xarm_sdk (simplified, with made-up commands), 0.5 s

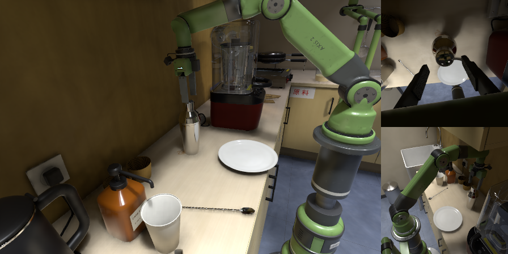R 499 69 239, -3 -1 -100, 13 -99 1, 75. Camera 158 698 462, 43 -79 -43, -89 -46 -6
arm.set_servo_cartesian([499.2, 68.8, 239.5, 179.6, 2.0, 7.3])
arm.set_gripper_position(613)

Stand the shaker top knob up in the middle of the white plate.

arm.set_servo_cartesian([506.4, 68.6, 233.2, 180.2, -0.3, 7.8])
arm.set_gripper_position(539)
